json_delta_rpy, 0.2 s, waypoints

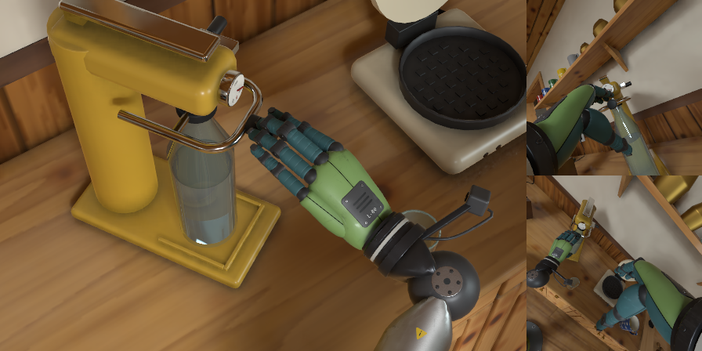R 462 0 505, 0 0 -100, 93 36 0, 96, tips 15 -12 123, 21 106 124, 4 106 125, -13 107 122, -28 104 102. L 619 252 252, 84 29 -45, -38 -29 -88, 96, tips 15 12 123, 21 -106 124, 4 -106 125, -13 -107 121, -28 -105 102. Camera 99 510 1042, 53 -22 -82, -40 -92 -1

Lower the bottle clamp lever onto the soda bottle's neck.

{"right": {"position": {"x": 0.0, "y": 0.1, "z": 0.0}}, "left": {"position": {"x": -26.0, "y": -21.7, "z": 21.6}, "rotation": {"roll": -0.5, "pitch": -0.1, "yaw": 0.0}, "thumb": {"thumb_x": 0.7, "thumb_y": 0.5, "thumb_z": 0.1}, "index": {"index_x": -0.1, "index_y": 0.9, "index_z": 0.7}, "middle": {"middle_x": 0.1, "middle_y": -0.5, "middle_z": 0.1}, "ring": {"ring_x": 0.1, "ring_y": 0.4, "ring_z": 0.0}, "little": {"little_x": 0.1, "little_y": -0.4, "little_z": 0.5}}}
